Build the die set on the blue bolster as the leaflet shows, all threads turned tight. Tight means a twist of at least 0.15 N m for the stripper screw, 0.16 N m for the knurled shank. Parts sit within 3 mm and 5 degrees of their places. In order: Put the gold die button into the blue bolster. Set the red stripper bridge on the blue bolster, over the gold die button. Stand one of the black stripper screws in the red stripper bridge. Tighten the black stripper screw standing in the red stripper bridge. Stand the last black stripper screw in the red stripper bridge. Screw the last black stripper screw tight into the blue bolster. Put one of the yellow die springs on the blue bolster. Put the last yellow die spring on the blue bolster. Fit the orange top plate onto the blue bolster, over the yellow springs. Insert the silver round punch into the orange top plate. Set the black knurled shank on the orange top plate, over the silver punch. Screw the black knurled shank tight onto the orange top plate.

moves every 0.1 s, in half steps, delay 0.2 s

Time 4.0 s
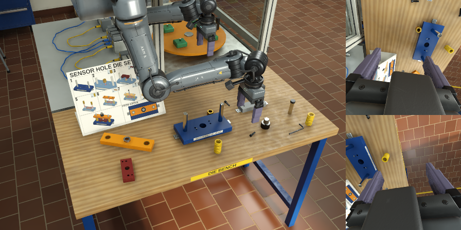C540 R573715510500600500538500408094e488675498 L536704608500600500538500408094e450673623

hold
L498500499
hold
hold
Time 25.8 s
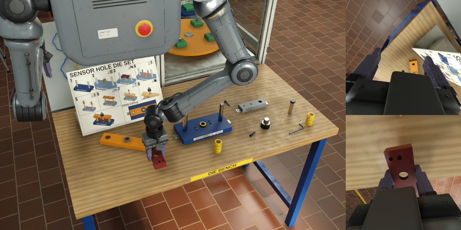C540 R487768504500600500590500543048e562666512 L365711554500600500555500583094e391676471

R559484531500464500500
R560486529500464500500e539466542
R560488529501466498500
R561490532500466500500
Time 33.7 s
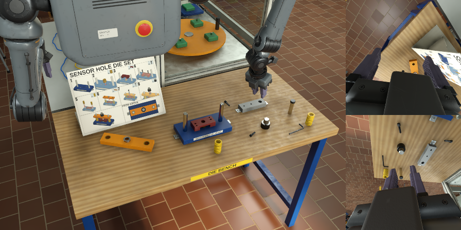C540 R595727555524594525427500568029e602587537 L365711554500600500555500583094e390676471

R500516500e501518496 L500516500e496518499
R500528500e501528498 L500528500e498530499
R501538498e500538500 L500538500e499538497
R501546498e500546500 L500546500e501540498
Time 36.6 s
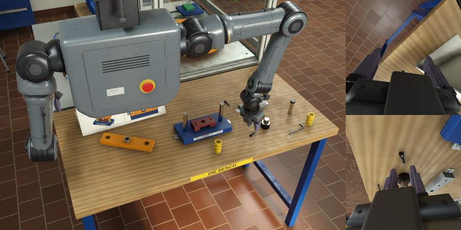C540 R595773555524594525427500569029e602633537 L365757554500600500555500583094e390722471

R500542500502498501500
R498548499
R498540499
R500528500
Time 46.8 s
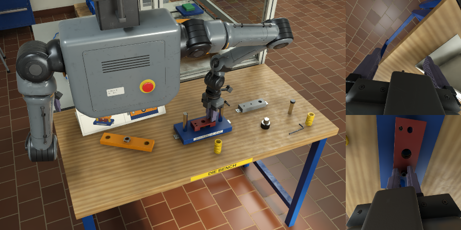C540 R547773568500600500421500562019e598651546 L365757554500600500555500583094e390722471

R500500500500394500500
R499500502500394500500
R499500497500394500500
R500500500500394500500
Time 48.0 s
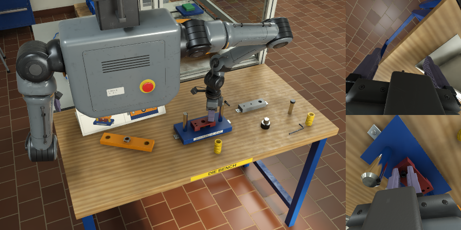C540 R547773568500600500487500401019e598651546 L365757554500600500555500583094e390722471

R500500500500500500481
hold
hold
hold
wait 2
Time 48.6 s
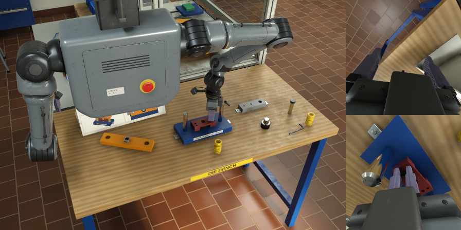C540 R547773568500600500487500401012e598651546 L365757554500600500555500583094e390722471

R500500500500522500500
R500500500500564500500
R500500500500592500500
R500500500500600500500
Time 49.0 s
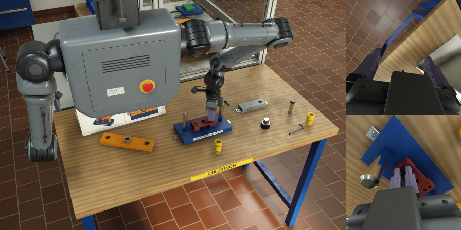C540 R547773568500600500465500406012e598651546 L365757554500600500555500583094e390722471

R500500500500602500500
R500500500500602500500
R500500500500602500500
R500500500500602500500
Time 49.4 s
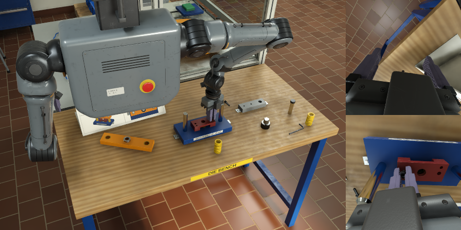C540 R547773568500600500409500458012e598651546 L365757554500600500555500583094e390722471

R500500500500602500500
R500500500500602500500
R500500500500602500500
R500500500500602500500
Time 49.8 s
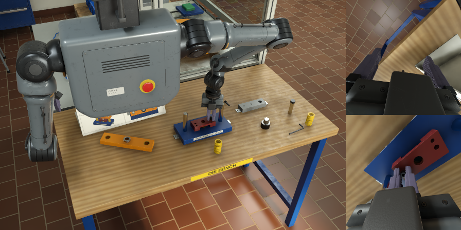C540 R547773568500600500406500534012e598651546 L365757554500600500555500583094e390722471

R500500500500602500500e498496506
R500500500500600500500
R500500500500602500500
R502498501500602500500
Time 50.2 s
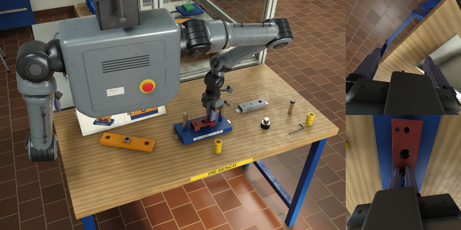C540 R547773568500600500457500590012e598651547 L365757554500600500555500583094e390722471

R502498501500600500500
R502498501500602500500
R500498500500602500500
R500498500500602500500
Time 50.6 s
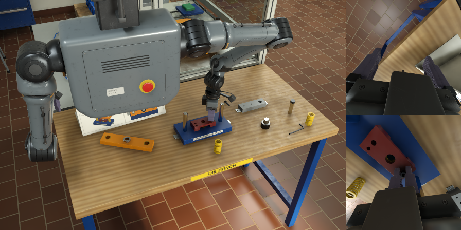C540 R547773568500600500533500595012e598651546 L365757554500600500555500583094e390722471

R500498500500602500500
R500498500500602500500
R500498500500602500500
R500498500500600500500
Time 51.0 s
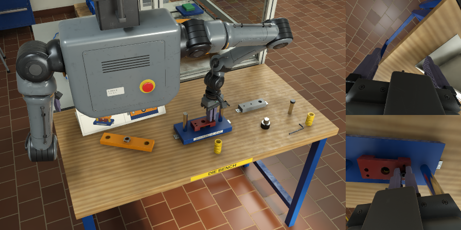C540 R547773568500600500590500544012e598651546 L365757554500600500555500583094e390722471

R500498500500602500500
R500498500500602500500
R500498500500578500500
R500498500500536500500
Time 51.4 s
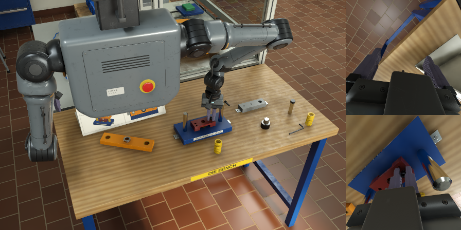C540 R547773568500600500595500468012e598652546 L365757554500600500555500583094e390722471

R500498500500508500500
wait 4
R500496500
hold
hold
R500496500500500500510
R500496500500500500507
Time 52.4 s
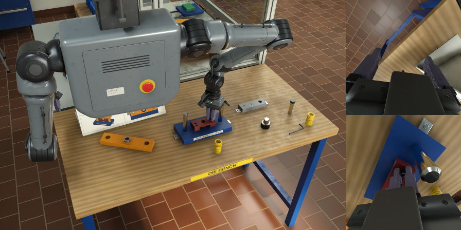C540 R547773568500600500589500454012e598652546 L365757554500600500555500583094e390722471

hold
hold
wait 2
R500500500500476500500
R500500500500432500500
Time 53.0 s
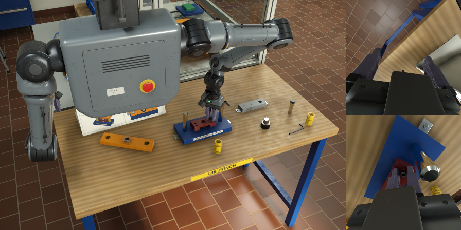C540 R547772568500600500589500454019e598652546 L365757554500600500555500583094e390722471

R500500500500400500500
R500500500500392500500
R500500500500392500500
R500500500500390500500
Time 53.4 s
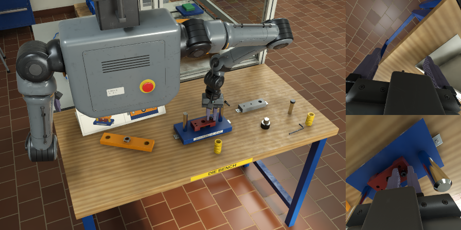C540 R547772568500600500598500517019e598651546 L365757554500600500555500583094e390722471

R500500500500390500500
R500500500500392500500
R500500500500390500500e498496506
R500500500501390498500
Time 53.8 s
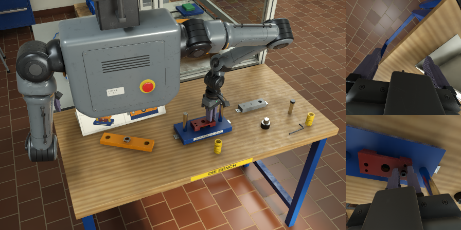C540 R547772569500600500553500585019e598651545 L365757554500600500555500583094e390722471

R500500500501392498500
R501500496498392499500
R500500500500392500500
R501500503500390500500
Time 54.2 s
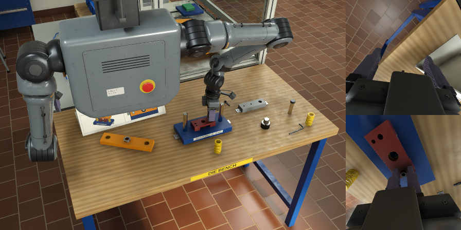C540 R547772568500600500473500596019e598651546 L365757554500600500555500583094e390722471

R500500500500390500500
R500500500500392500500
R501500498500390500500
R500500500500390500500
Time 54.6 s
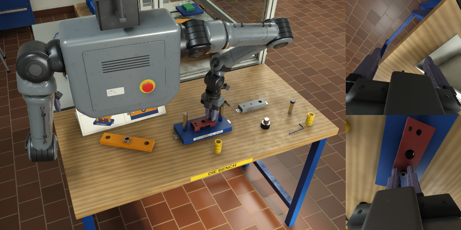C540 R547772569500600500410500544019e598651546 L365757554500600500555500583094e390722471

R500500500500392500500
R500500500500392500500
R500500500500392500500
R500500500500390500500
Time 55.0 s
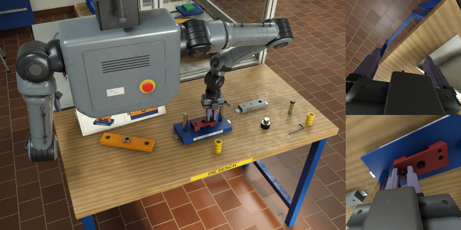C540 R547772568500600500407500463019e598651546 L365757554500600500555500583094e390722471

R500500500500390500500
R500500500500390500500
R500500500500392500500
R500500500500392500500
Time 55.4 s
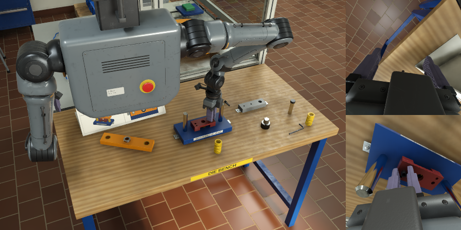C540 R547772568500600500466500406019e598651546 L365757554500600500555500583094e390722471

R500500500500416500500
R500500500500460500500
hold
R500500500500500500500
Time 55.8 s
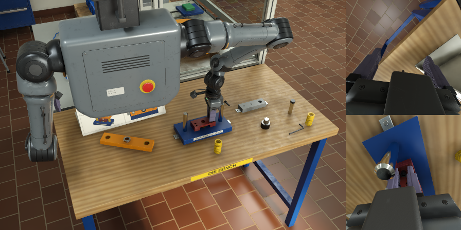C540 R547773568500600500524500403019e598651546 L365757554500600500555500583094e390722471

R500500500500500500481
hold
hold
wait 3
R500500500500508500500
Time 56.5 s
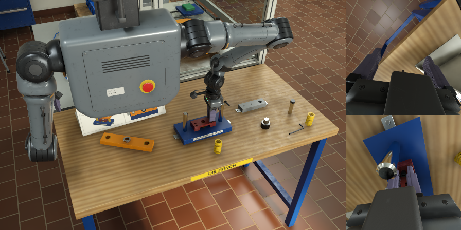C540 R547773568500600500524500403013e598651546 L365757554500600500555500583094e390722471

R500500500500546500500
R500500500500588500500e498496506
R500500500500606500500
R500500500500608500500
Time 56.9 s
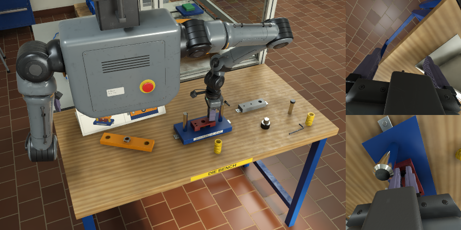C540 R547773568500600500500500400012e598651547 L365757554500600500555500583094e390722471

R500500500500610500500
R500500500500610500500
R499500502500608500500
R499500502500608500500
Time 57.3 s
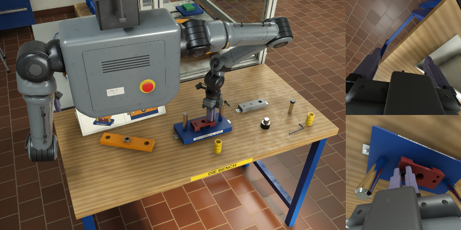C540 R547773568500600500426500433012e598651547 L365757554500600500555500583094e390722471

R499498502500610500500
R499498502500610500500
R499498502500608500500
R501498503500608500500
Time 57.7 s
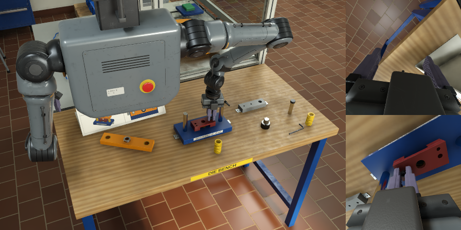C540 R547773568500600500401500511012e598651546 L365757554500600500555500583094e390722471

R502498501500610500500
R502498501501610498500
R502498501501608498500
R502498501500608500500
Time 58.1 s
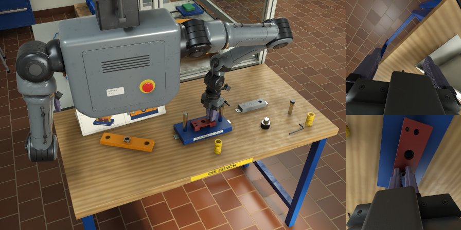C540 R547773568500600500441500581012e598651546 L365757554500600500555500583094e390722471

R502498501500610500500
R502498501500610500500
R502498501500608500500
R502498501500608500500
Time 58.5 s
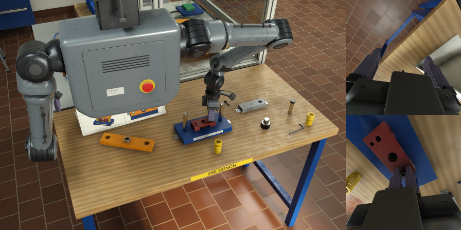C540 R547773568500600500521500598012e598651546 L365757554500600500555500583094e390722471

R502498501500610500500
R502498501500610500500
R500498500500608500500e498496506
R500498500500608500500
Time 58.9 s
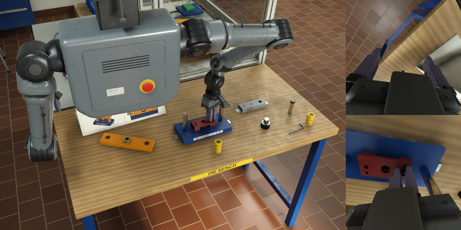C540 R547773569500600500587500550012e598652545 L365757554500600500555500583094e390722471

R500498500500610500500
R500498500500602500500
R500498500500562500500
R500498500500522500500
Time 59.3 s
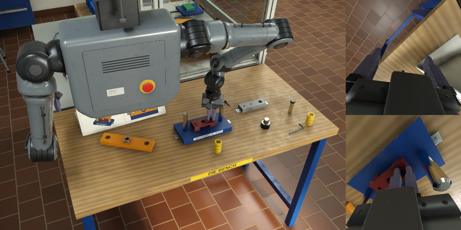C540 R547773569500600500596500470012e598651546 L365757554500600500555500583094e390723471

hold
hold
R500498500500500500510
R500498500500500500507
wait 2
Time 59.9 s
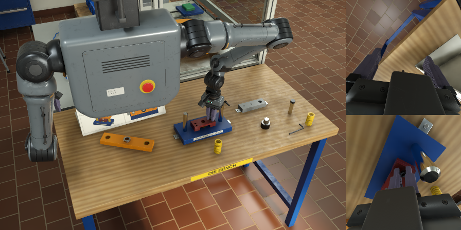C540 R547773569500600500588500453012e598651546 L365757554500600500555500583094e390723471

hold
hold
R500500500500492500500
R500500500500454500500
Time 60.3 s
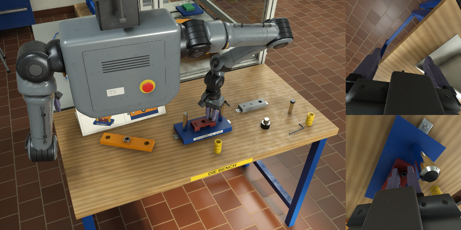C540 R547773569500600500588500453019e598651546 L365757554500600500555500583094e390723471

R500500500500412500500
R501500498500394500500
R501500498500392500500
R500500500500392500500
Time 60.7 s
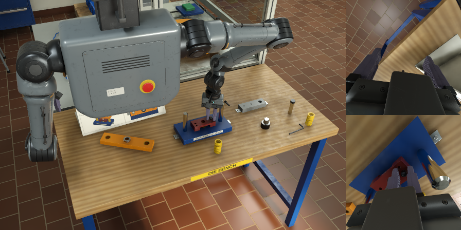C540 R547773568500600500600500507019e598651546 L365757554500600500555500583094e390723471

R499500502501390498500
R500500500501390498500
R500500500500392500500
R500500500500392500500
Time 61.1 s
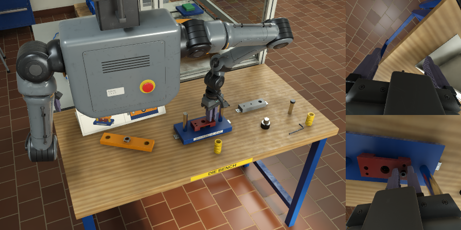C540 R547773568500600500562500579019e598651546 L365757554500600500555500583094e390723471

R500500500500390500500
R500500500500390500500
R500500500500392500500
R500500500501392498500
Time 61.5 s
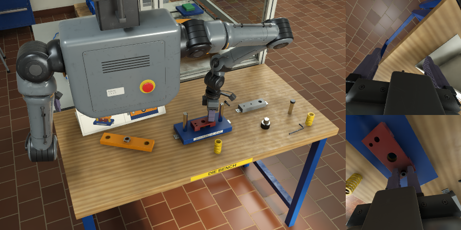C540 R547773568500600500483500598019e598651546 L365757554500600500555500583094e390723471

R500500500501390498500
R500500500500390500500
R500500500500390500500
R500500500500392500500
